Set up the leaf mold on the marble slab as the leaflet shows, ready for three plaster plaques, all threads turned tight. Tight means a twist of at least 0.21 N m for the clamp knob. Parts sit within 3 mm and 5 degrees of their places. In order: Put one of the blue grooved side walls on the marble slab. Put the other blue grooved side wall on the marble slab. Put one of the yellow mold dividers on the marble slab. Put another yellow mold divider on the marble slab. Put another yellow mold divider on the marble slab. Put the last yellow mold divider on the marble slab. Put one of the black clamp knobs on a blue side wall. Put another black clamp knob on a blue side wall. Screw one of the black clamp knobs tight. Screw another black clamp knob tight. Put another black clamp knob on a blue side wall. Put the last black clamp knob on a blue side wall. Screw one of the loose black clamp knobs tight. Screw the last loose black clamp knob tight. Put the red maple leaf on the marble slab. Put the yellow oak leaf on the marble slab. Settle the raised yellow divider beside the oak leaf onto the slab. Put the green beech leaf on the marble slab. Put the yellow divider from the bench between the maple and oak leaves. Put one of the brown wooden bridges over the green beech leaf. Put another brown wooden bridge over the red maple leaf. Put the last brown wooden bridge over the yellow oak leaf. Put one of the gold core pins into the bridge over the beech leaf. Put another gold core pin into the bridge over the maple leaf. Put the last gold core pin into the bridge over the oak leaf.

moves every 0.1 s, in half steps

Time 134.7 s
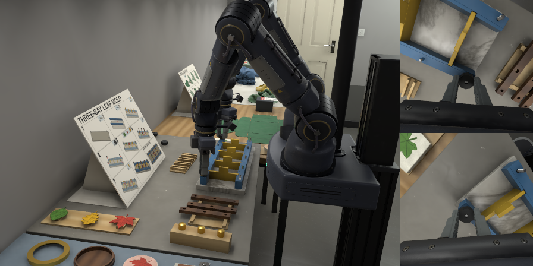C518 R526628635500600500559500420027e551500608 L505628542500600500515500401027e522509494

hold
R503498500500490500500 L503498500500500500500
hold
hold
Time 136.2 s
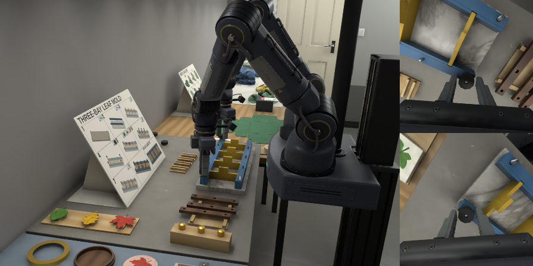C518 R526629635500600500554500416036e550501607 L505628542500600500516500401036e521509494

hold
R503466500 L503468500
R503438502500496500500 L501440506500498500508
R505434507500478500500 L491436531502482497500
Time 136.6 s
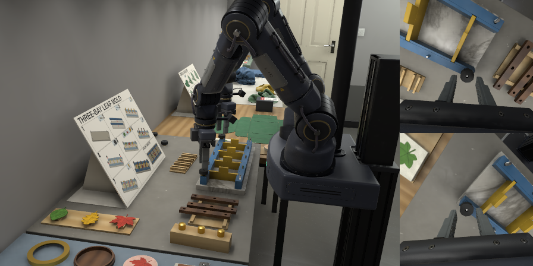C518 R526621635500600500555500417036e555497604 L505620543500600500517500401036e525506492

R509454515500456500500 L479460565505466494500
R509472525500434500500 L466482598509450489500
R511484532500424500500 L462498613510442487500
R512488533500416500500 L458502620510434487500
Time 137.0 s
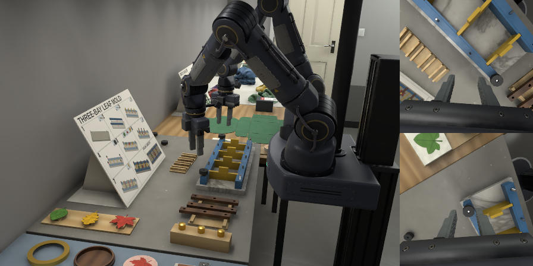C518 R527616639500600500583500444036e563493610 L499617559506600506546502411044e520509500

R514488531500414500500 L457502622510434487500
R513488528500416500500 L457502619510434487500
R513490528500416500500 L456502620510434487500
R512490527500420500500 L454502619512434492500
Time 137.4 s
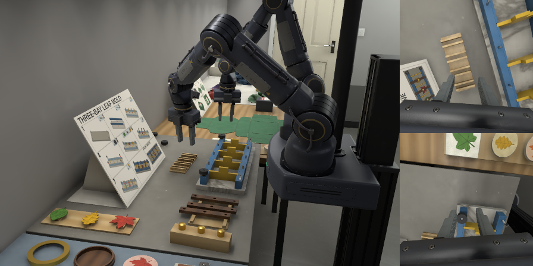C518 R530613646500600500600500508036e570492621 L489618587510598517585500447044e513518516

R513490526500426500500 L453502621514432496500
R511490519500444500500 L451502620516428500500
R507494511500460500500 L450500618517426501500
R503496505500480500500 L448500620518424504500
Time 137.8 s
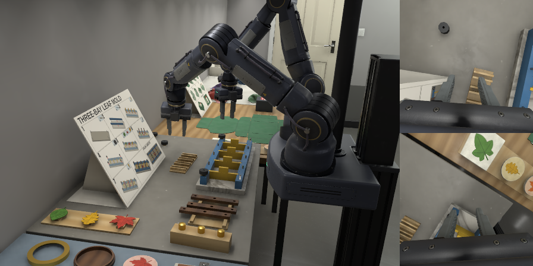C518 R532612650500600500591500542036e574491626 L480618609502596528599502488044e513524533

L446500616518424504500
L448500614518424504500
L450504608518428504500
L459514590515438504500
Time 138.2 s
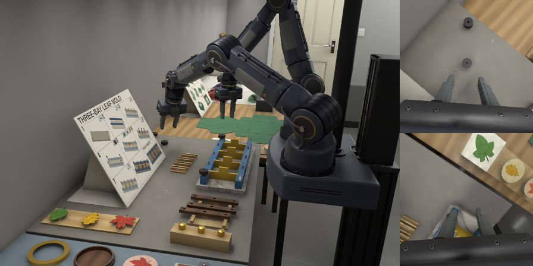C518 R532612650500600500590500544036e574491627 L469620636481592535589501545044e519533553

L470526560510454503500
L481538533508474503500
L490544515
L496530502
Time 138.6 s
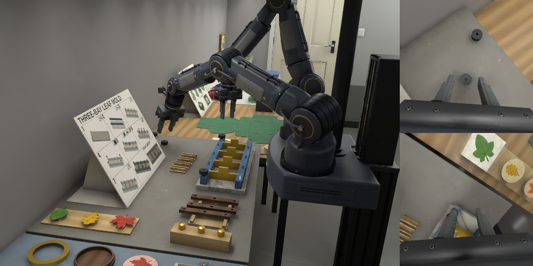C518 R532612650500600500590500544036e574491627 L465628643475590535581500559044e522543562

hold
hold
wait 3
R501498496
hold
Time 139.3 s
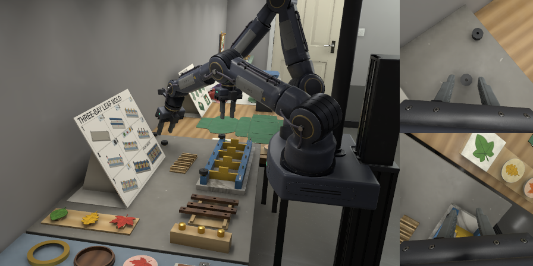C518 R532612650500600499590500544036e574491627 L465628643474590535581500559044e521544563

hold
hold
L501520498
L503542500
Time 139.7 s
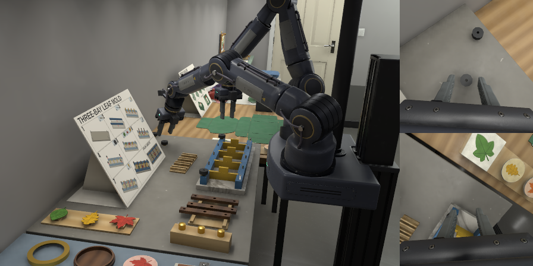C518 R532612650500600500590500544036e574491627 L465629643474590535581500559044e521545563

L504554498500502500500
L504548498
L502528497
L502510497
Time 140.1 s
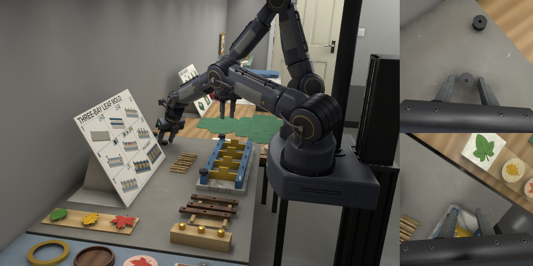C518 R531612650500600500590500544036e574491627 L466639643475590536581500558044e520551564

hold
L501498498500500500460
L501498498500500500460
L501498498500500500460
L501498498500500500460
